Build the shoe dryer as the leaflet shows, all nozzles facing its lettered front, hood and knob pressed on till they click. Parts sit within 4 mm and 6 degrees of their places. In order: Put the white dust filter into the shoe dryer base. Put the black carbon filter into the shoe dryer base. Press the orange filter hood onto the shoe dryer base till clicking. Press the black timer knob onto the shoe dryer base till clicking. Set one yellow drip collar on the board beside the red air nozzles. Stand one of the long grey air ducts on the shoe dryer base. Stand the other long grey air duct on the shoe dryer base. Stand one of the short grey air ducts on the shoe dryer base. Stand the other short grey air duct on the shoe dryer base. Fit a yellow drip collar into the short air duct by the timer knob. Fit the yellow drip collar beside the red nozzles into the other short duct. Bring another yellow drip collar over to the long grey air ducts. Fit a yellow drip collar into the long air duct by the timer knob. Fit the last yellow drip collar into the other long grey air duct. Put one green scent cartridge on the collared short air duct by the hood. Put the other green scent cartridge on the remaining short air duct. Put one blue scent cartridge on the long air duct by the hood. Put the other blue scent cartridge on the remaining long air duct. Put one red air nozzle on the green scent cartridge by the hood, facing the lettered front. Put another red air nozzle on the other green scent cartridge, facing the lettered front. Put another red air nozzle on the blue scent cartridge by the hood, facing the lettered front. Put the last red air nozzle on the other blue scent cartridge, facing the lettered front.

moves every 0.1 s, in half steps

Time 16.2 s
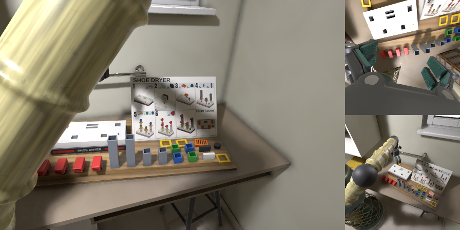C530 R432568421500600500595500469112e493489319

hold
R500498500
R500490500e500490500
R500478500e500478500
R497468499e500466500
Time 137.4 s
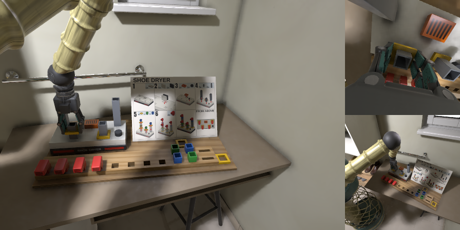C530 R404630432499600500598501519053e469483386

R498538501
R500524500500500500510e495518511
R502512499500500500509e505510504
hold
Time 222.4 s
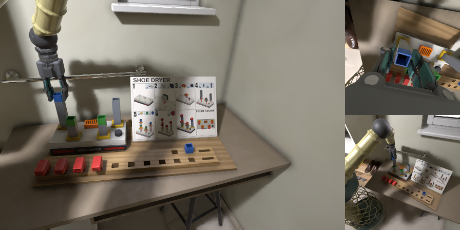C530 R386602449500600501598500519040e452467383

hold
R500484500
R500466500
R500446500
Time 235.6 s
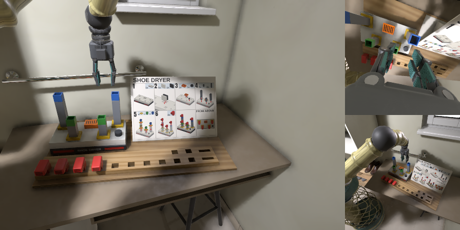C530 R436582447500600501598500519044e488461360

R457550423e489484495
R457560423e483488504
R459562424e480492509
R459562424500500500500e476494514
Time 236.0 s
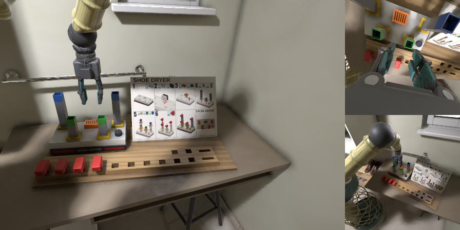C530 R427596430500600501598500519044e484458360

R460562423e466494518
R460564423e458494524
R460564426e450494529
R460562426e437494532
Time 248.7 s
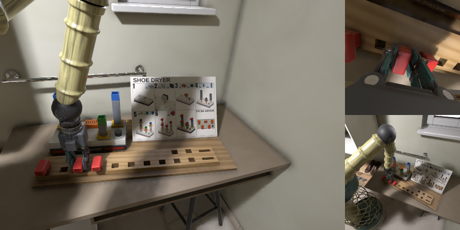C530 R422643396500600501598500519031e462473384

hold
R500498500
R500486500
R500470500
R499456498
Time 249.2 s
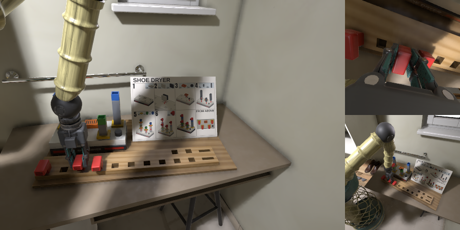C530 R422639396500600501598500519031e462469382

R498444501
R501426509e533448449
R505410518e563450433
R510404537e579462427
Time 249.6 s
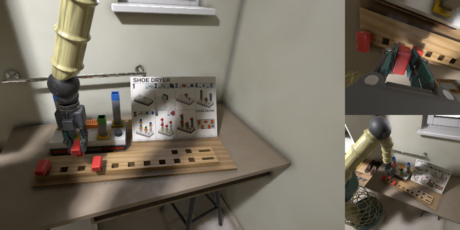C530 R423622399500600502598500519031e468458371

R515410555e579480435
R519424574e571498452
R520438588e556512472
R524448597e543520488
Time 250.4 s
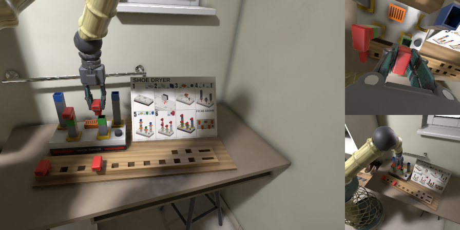C530 R433600434500600501598500520031e488462361

R506520527
R502520511
R498510501
hold
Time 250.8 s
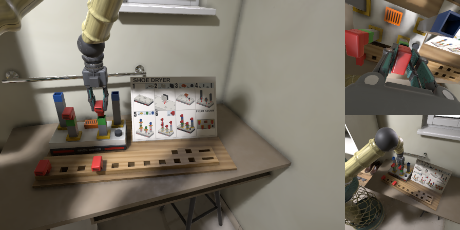C530 R433603436500600501598500520031e487464364

R499500498
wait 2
R500502500
hold
R500506500
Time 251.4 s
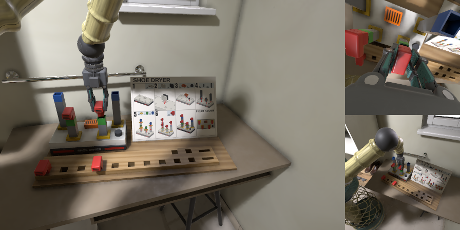C530 R433603436500600502598499520031e487464364

R500508500
R500510500
R500510500
R499510498
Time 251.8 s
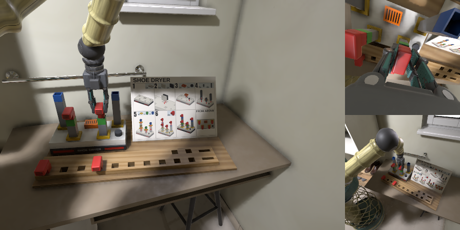C530 R433605436500600501598500520031e486465365

R499510498
R500510500
R500508500
R500508500
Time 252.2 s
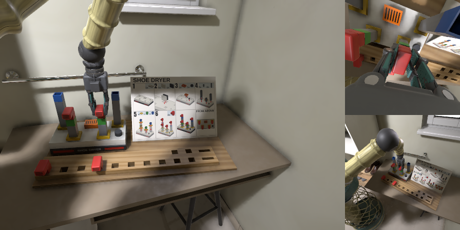C530 R433608436500600501598500520031e486466366

R500510500
R500508500500502500510
R500504500500502500509
hold
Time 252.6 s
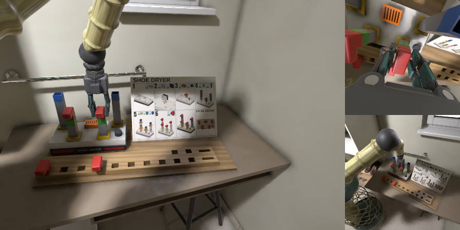C530 R433609436500600501598500519042e485467367

hold
hold
hold
R499484498e510496491
R499466498
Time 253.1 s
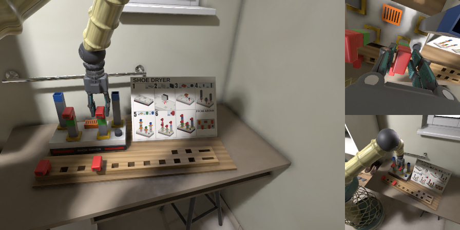C530 R433608436500600501598500519041e486467366

R499450498
R496438498500498500504
R488422489e509464460
R477412477e506456452
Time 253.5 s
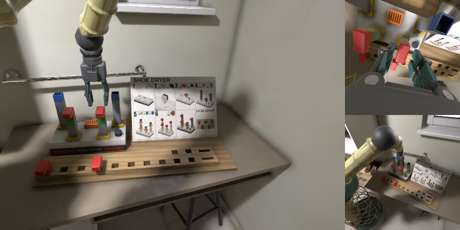C530 R432595435500600502598499520045e488460359

R464420457
R446436442498500501500
R435458433e477454470
R430476424e469460480
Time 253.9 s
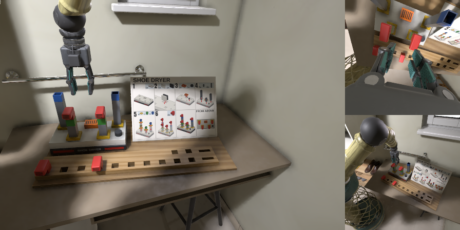C530 R422580423500600502598500520045e484449350

R430490422e462462487
R430500422e457466493
R427510421e451470499
R429518423e444476506
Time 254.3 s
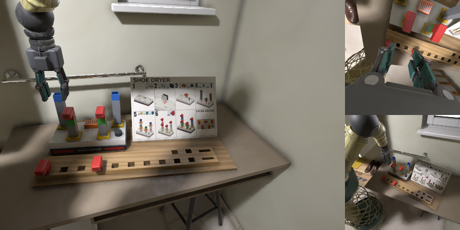C530 R406580406500600502598500520045e474440348

R435536428e434482520
R442556435e425492536
R456578453e418506553
R470592470e413520564
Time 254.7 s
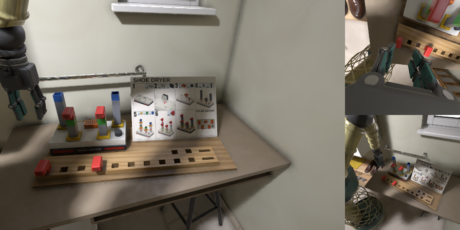C530 R394592392500600501598500520045e457438355

R486600486e410532568
R496604493e404540569
R500602500e398544567
R500600500e384546561
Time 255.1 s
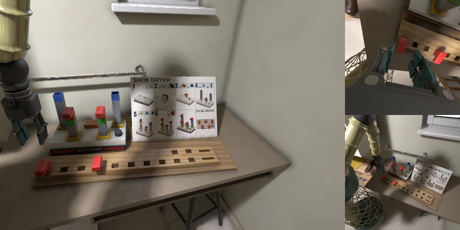C530 R392612390500600501598500520045e436446371

R500588500
R501570502e399540537
R500550500e439534527
R501534502e470528520
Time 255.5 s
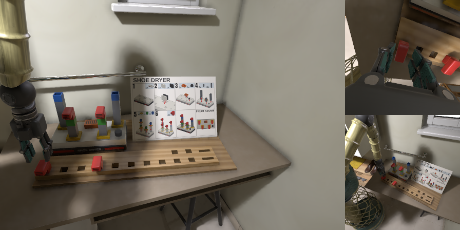C530 R392630390500600500598500520045e416456380

R501520502e495518513
R500510500e508510509
Re509504503
hold
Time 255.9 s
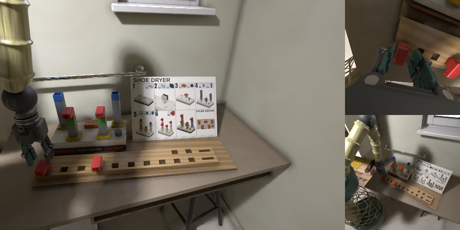C530 R392634390499600501598500520045e417459382

hold
R499512498e518516512
R499526496e541534525
R501534497e560548532
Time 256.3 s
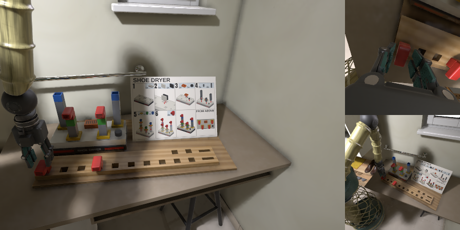C530 R392637389500600501598500520045e421462385

R500534500e566550530
R500528500e543540521
R500518500e519526514
R498508501e507512507
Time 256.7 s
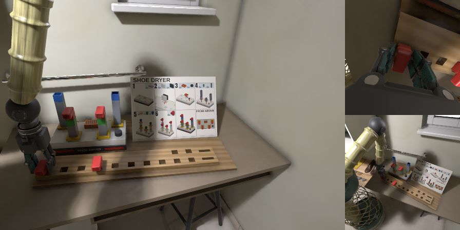C530 R392643389499600501598500520045e430471390

hold
hold
R499500498500500500482
R499500498
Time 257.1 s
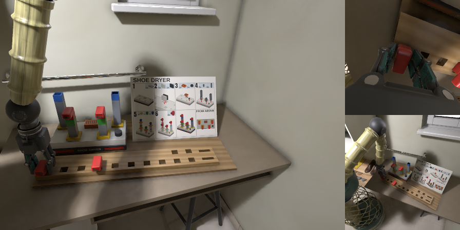C530 R392643389499600501598500520038e431472390

hold
hold
hold
R500500500500500500492
hold
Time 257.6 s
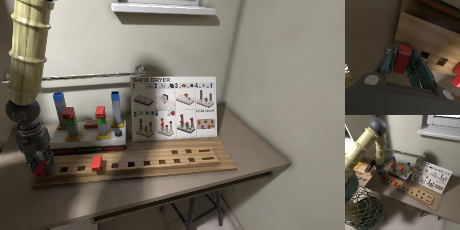C530 R392643389499600501598500520031e431472390

hold
R500486500
R500470500e513474484
R499456498e519464475
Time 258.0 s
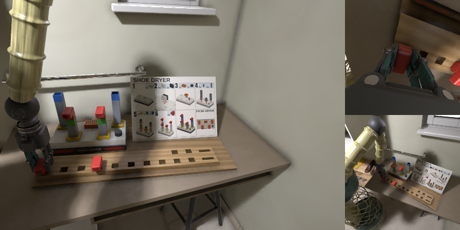C530 R392640390499600501598500520031e432469389

R500446500e512452468
R499426510e528440455
R496410519e565442449
R495402535e595458448
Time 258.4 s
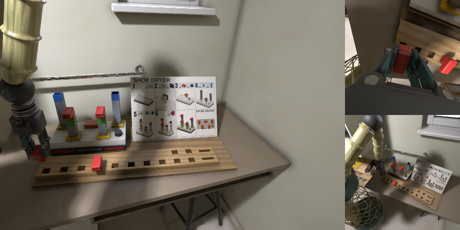C530 R392624392500600501598500520031e439457379

R497406553e600476455
R494414569e590492466
R490422579e569502477
R489432587e548510489
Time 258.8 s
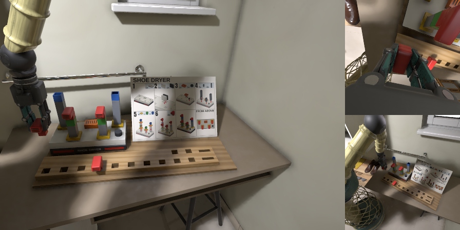C530 R390605405499600501598500520031e458453371

R490438593500502500500e535514498
R491442598e522516504
R491444598e513516508
R489444594e504516509
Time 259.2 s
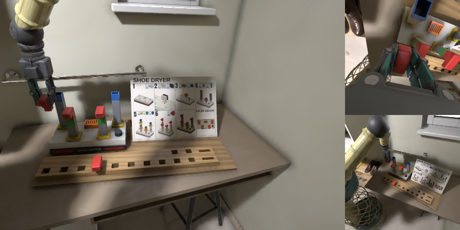C530 R389592426499600500598501519031e464457372

R489446592e498514511
R493458582e494516516
R494474569e491516518
R495498547
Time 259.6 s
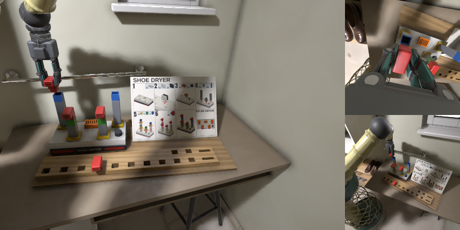C530 R387582444499600500598501519031e463461375

R497516524
R498516508
R501510502
hold
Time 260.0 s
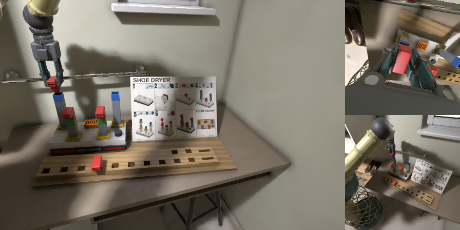C530 R386585448500600501598500519031e461463378

R499502498
hold
hold
hold
